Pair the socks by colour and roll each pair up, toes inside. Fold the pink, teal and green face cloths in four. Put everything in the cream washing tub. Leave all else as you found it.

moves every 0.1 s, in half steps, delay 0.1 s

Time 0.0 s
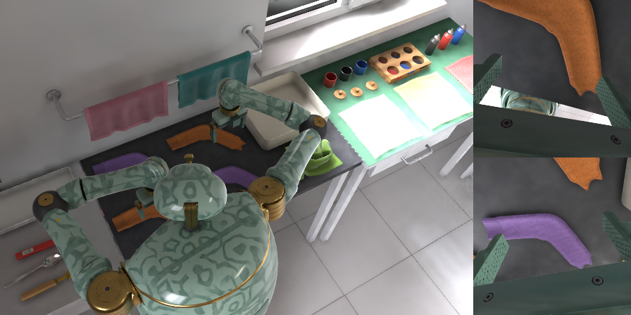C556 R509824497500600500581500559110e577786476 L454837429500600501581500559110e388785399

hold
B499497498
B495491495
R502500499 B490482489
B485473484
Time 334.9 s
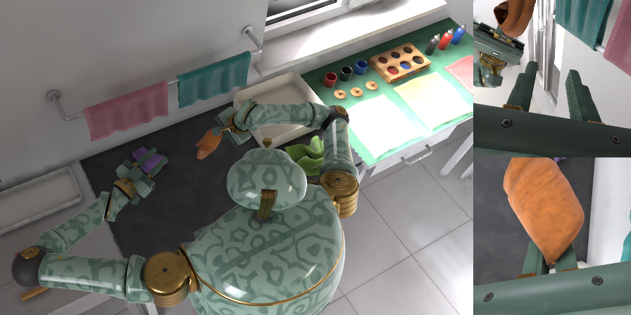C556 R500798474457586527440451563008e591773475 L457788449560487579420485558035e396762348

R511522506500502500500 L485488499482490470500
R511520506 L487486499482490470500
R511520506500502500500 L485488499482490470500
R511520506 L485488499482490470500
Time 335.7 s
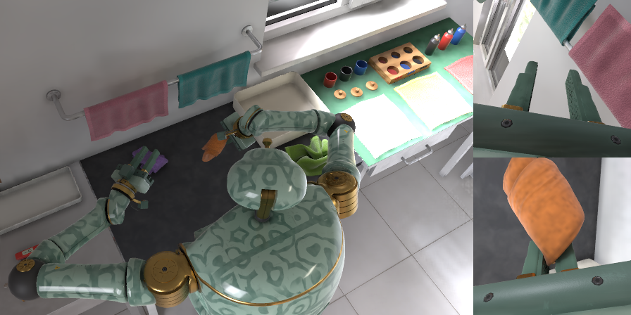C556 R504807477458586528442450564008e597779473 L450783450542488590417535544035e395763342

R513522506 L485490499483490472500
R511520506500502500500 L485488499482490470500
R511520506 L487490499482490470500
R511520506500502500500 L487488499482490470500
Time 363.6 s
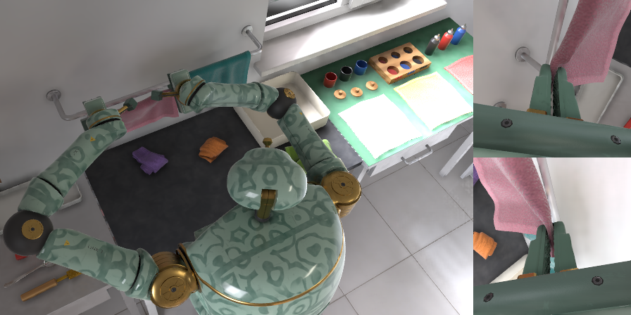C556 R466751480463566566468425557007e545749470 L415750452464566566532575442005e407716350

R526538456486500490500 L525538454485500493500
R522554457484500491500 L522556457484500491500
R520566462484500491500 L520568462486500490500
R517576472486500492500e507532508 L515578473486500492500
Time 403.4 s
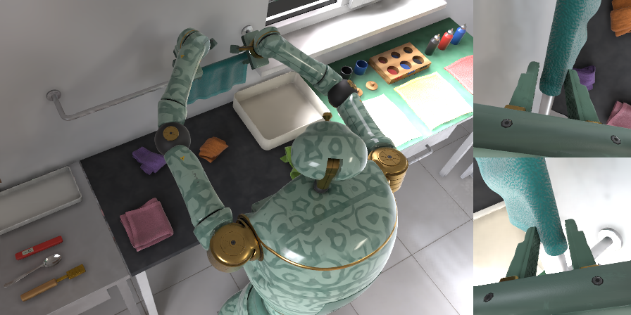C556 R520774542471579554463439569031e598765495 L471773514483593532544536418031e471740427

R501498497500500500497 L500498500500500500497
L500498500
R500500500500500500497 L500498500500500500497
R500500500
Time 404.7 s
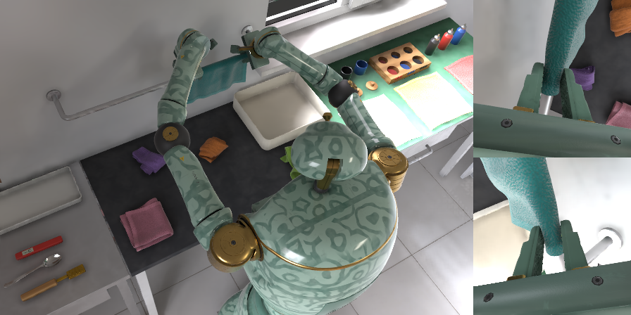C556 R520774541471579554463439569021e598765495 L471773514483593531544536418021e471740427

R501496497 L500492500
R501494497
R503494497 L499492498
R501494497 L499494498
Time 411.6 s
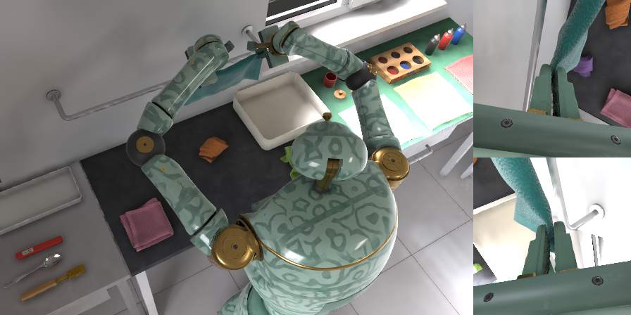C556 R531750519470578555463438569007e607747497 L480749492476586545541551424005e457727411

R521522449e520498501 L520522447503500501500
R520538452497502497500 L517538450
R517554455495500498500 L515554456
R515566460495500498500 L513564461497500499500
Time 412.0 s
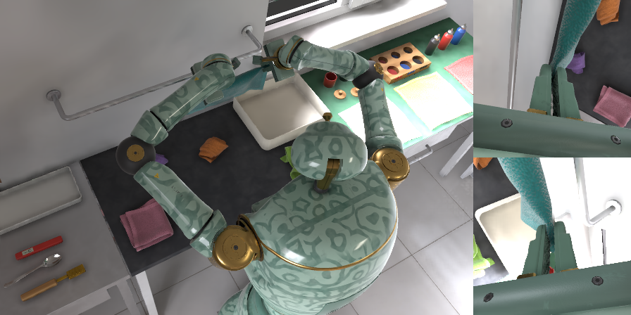C556 R535755509472580553462440570007e612746497 L484755481475585547540553426005e452726405

R511576468495500498500 L511576468
R508582476494500496500 L508582476497500499500
R504586483494500496500e505558502 L504586481
R501590487495500498500 L501590485497500499500
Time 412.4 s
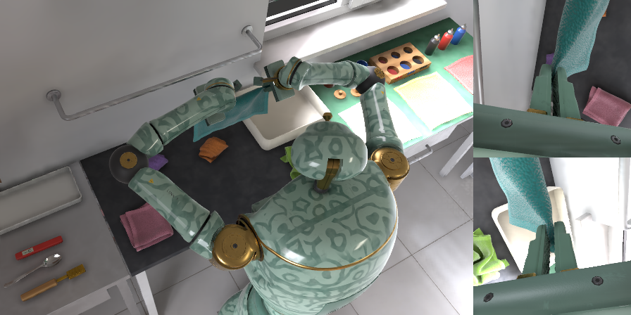C556 R537772503473582550460443572008e616752498 L486771475475585546541552425005e447732402

R502590489495500498500 L502590489
R503590490495500498500 L500590489497502499500
R500582494495500498500 L502582493
R499582496e505568490 L500582496499500498500
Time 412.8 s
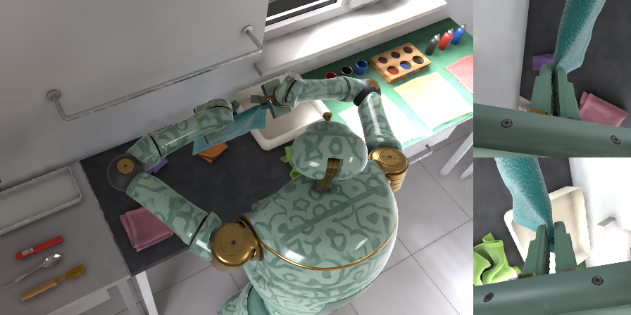C556 R537791501474584547460446574008e617765497 L486790473476587544541550424005e444743403

R498578501497500499500e505568485 L497578499
R499576503497500499500 L496576501
R499574503497500499500 L496572501
R499572503497500499500 L497572503
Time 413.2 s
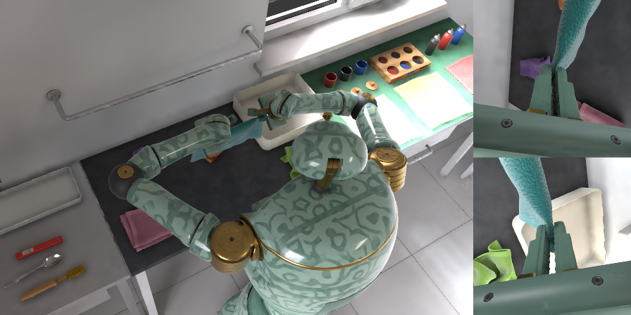C556 R537807501475586545459448575008e618779494 L486807473476587544541550424005e443754403

R497564503 L495564504
R497552503499500498500 L497552503
R499538503 L498538501
R500524500 L500526500
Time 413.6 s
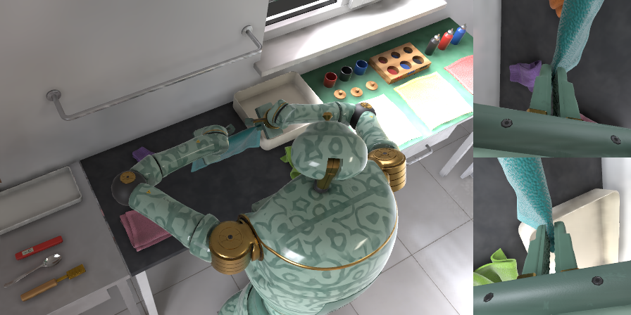C556 R536820502477586544458450576008e619787491 L485819474476587544541550424005e444763403

R499512498498500501500 L500512500
R500504500
hold
hold
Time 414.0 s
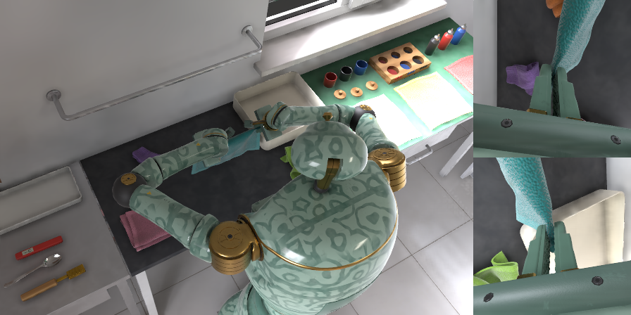C556 R536823502476587544458450576008e620789490 L485822474476587544541550424005e444765403

hold
hold
hold
hold
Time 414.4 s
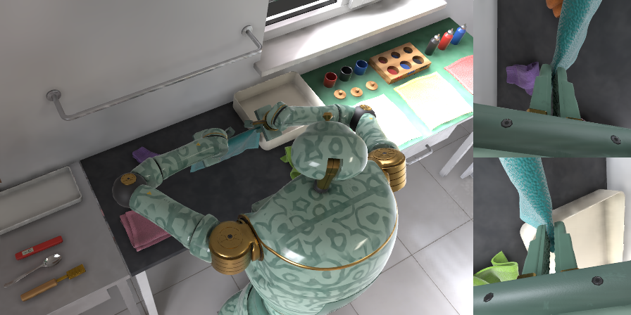C556 R536823502476587544458450576008e620789490 L485822474476587544541550424005e444765403

hold
hold
hold
R501506497 L499506498
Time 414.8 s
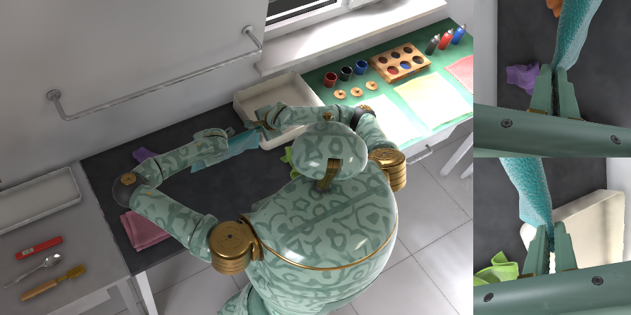C556 R536823502476587544458450576008e620789490 L485822474476587544541550424005e444765403

R501514497 L499516498
R502524499 L502526499
R502530499501500502500 L502530499
R502532495503500501500 L504532494503500501500
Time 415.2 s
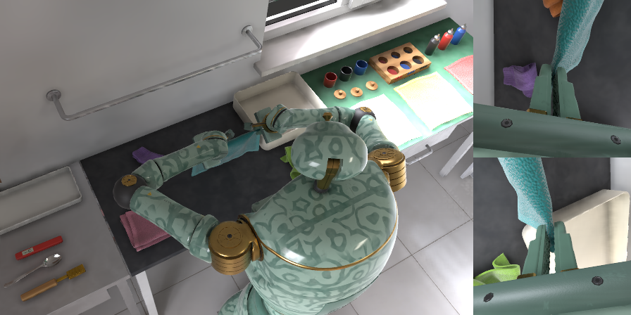C556 R536826502476587544458450576008e620791489 L484826474476587544541550424005e444767403

R506532487503500501500 L506532489
R511530479503500503500 L511534479504500500500
R517530472503500503500 L515530471505500502500
R518530468505502502500 L519530467505500502500
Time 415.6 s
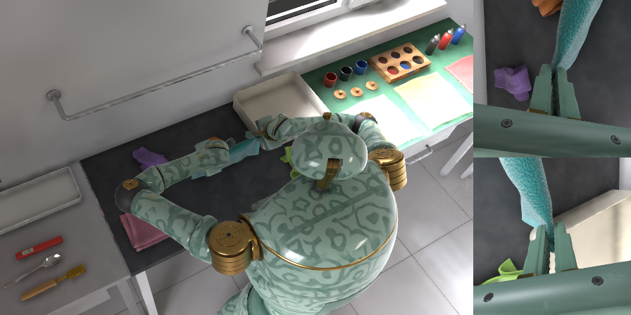C556 R537833499475585545459448575008e622795487 L486833471476586545541552425005e445772402

R518528468505502502500 L519530467503500503500
R517530466505500502500 L518530468505500502500
R518530468 L517530466505500502500
R519530467503500503500 L519530465505500502500
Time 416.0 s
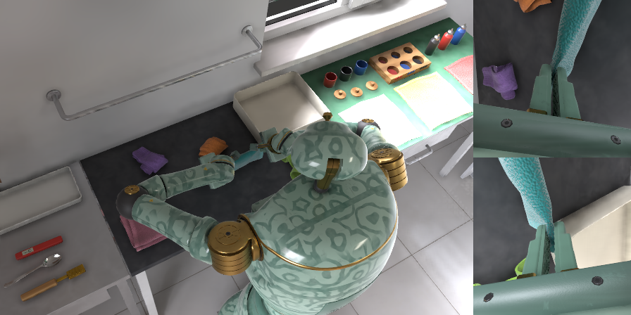C556 R541840492474583548460445573008e626799484 L490839465474584548540555427005e445777400

R519530467505500502500 L518530468505500502500e505524496
R519532467505500502500 L518530468506500504500e507524497
R518530468505500502500 L518530468506500504500
R516530468505500502500 L518530468505500502500
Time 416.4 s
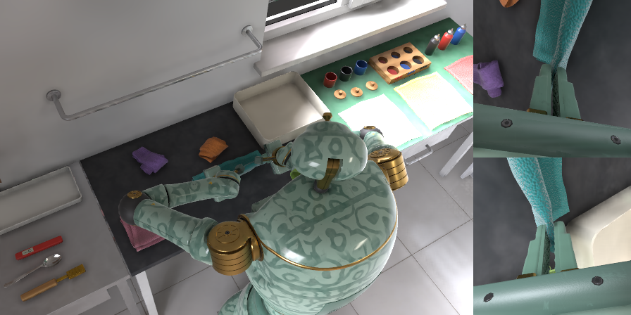C556 R545846486472581551461442572008e629804480 L493846458472581551539558429005e446782399

R516528468505500502500 L518528468505500502500
R518526468503500503500 L518526469505500502500
R516522470503500503500 L516522470
R517522472 L516522470503500503500
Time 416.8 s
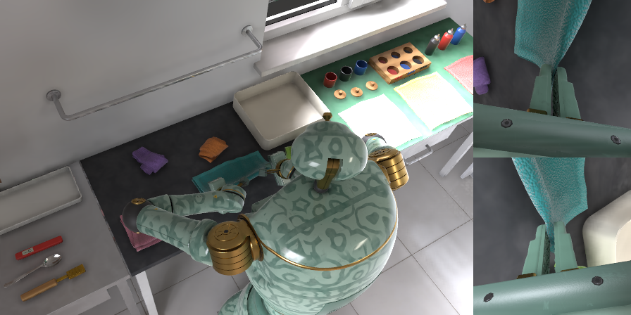C556 R548852479471579554463439570007e632808476 L497852451471579554538561430005e448789397

R517524472504500500500 L516522470503500503500
R516522470505500502500 L517522472505500502500
R515520471 L515520473
R512516476503500501500 L512518476503500501500
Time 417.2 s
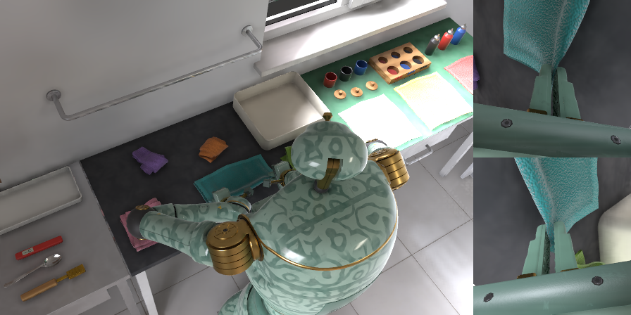C556 R551857473469577556463436568007e635811472 L500857445470577556537563432005e450795395

R509512484 L509512484503500501500e506512498
R505508492 L505506490e505506502
hold
hold
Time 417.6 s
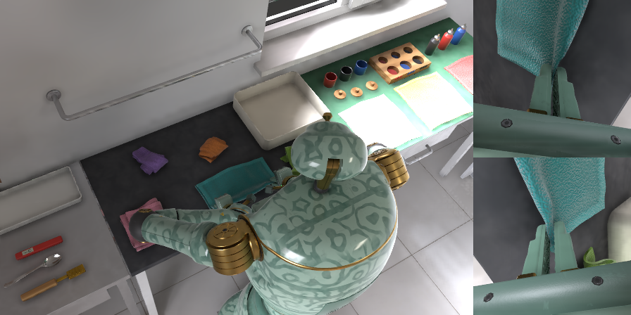C556 R553859470469576557463436567007e636813470 L502859442470576557536564433005e451798394

L500500500
hold
hold
hold
R500500500
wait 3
R500498500 L500498500
R500496500498500501506 L500496500497500499510
R502494499497500499500 L500496500497500499508
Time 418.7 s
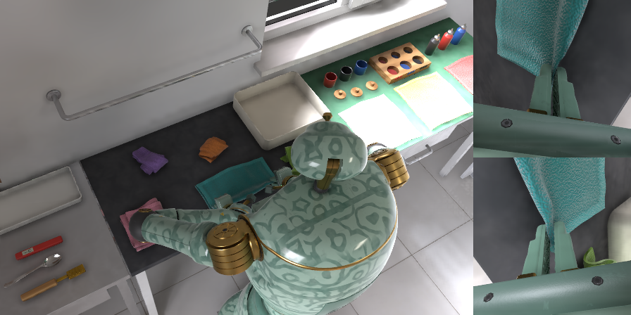C556 R553860470469577557463436567007e636813470 L502859442470577557536564433005e451798394

R502494499495500498509 L500494500497500499507
R501494497495500498500 L501494497495498498500
R499492498495500498509 L499494498495498498508
R499492498495500498500 L500494500495500498500
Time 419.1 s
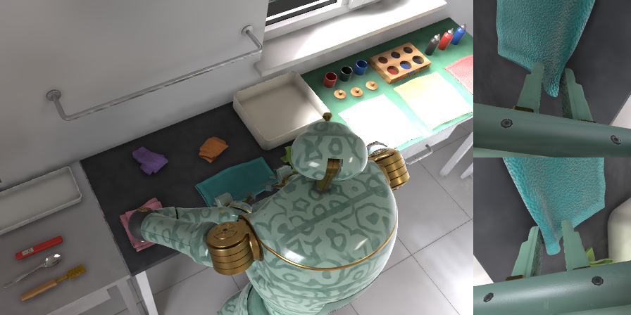C556 R553858470470579554463438569023e636812470 L502858442470579554538562431022e451797394

R500490500495500498503 L500492500495500498503
R502486499494500496500 L502486499494500496500
R502480499492500495500 L502480499492500495500
R501476497489500494500 L501476497490500495500
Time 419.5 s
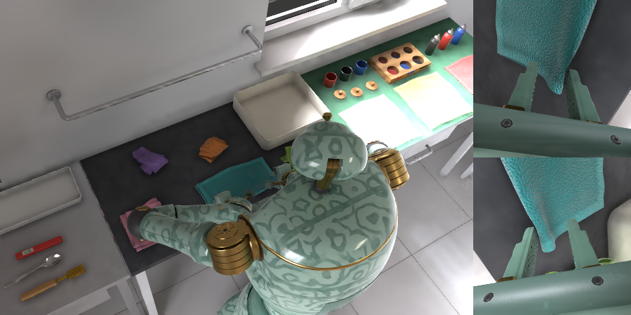C556 R553856470472581551461442571035e636812471 L502856442472581551539558429033e450795394

R501474497489500494503 L502474499489500494500
R502470499489500494500 L502472499489500494500
R500470500489500494500e489488515 L502472499489500494500
R500476500492500495500 L502476499490500495500
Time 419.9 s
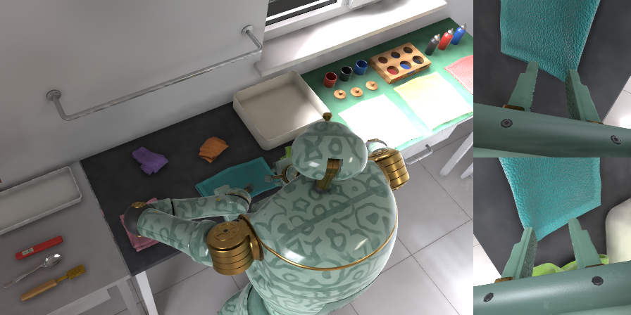C556 R554851470476586544459449576038e634811473 L502851442476586545542551424033e448791396

R499484498494500496500 L502484499
R501492497 L502492499497500499500
hold
hold
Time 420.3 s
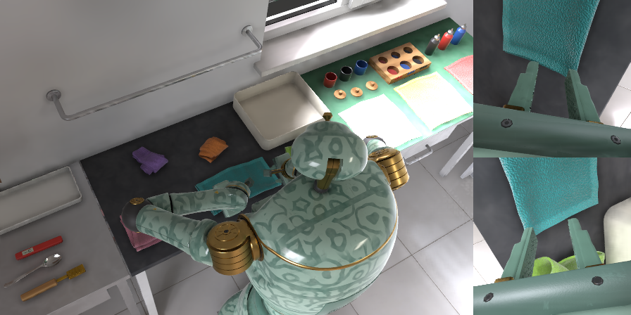C556 R553847470478589540457454578038e633809474 L503847442478589540543546422033e447788397

hold
R508498503498504501500 L503498501499496498500
R513494506494508502500 L504496505498492494500
R523492510491514504500 L509494512496486491500
R531488514488518502500 L513494517497482486500
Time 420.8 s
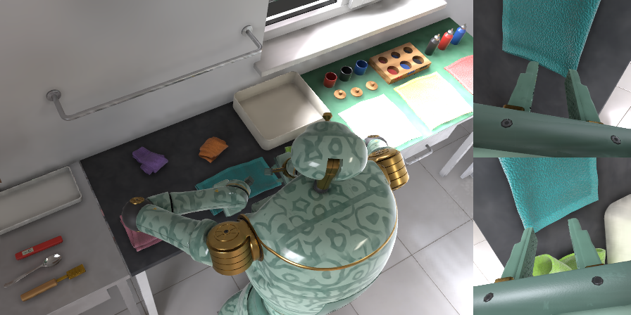C556 R555847470479590539460456580038e634809475 L503847443479590539546544423033e448788397

R541486517484524504500 L516490520496476484500
R546484521481528505497 L519490521495474481500
R551484521480528503500 L520488524495472481500
R551482521480528503500 L520488524494470479500
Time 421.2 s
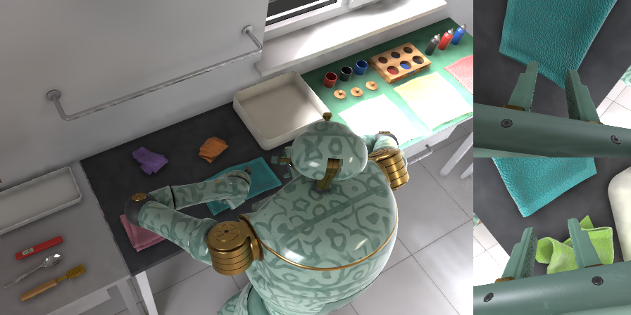C556 R563844474482593532475464590035e642803476 L506845446483593533562536430033e449787401

R549482522480530503500 L520488524494470479500
R547482523481530505500 L522488524495472481500
R549482522481528505500 L522488524495472481500
R548482520480528503497 L520488524495472481500
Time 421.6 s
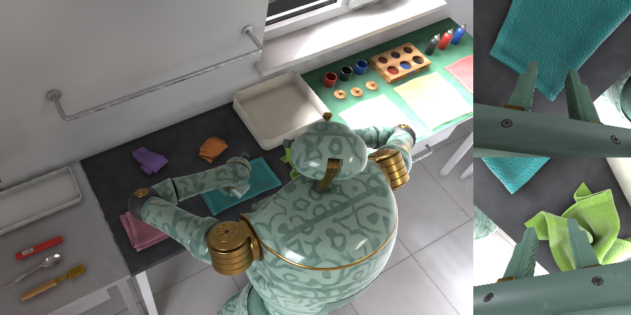C556 R573840479484596522497477597035e654794476 L510843452491596526580523444033e452787404

R548482520480528503497 L520490524495472481500
R546484521481530505500 L522490524495470481500
R546490521482530505500 L526494524495470482500
R546494519485532501500 L527498526494470485500
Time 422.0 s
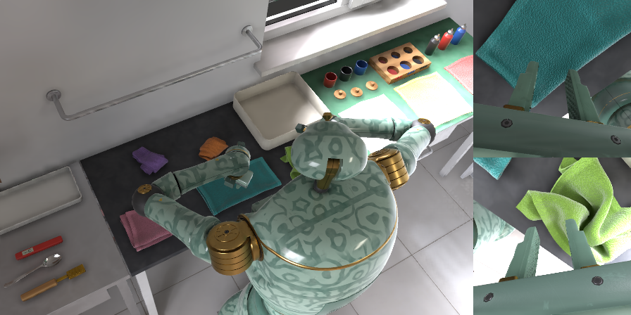C556 R583837483484598511518492598032e665783473 L515841457500598521592508462033e454786407

R544504515489532498500 L532506528494468490500
R544512513490532497500 L537512529493466494500
R545520511492534497500 L541518529492466497500
R544522509495534493500 L542518531490466497500
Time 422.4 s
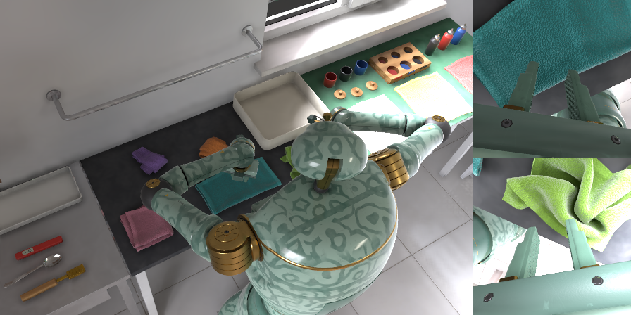C556 R593838486486599505540501592032e672775470 L522842463503599517599499484033e460787414

R541524508495534493500 L542520531491466499500
R542524510495534493500 L542520531491466499500
R542524510495534493500 L544520530491466499500
R542524510495534493500 L544520530491466499500
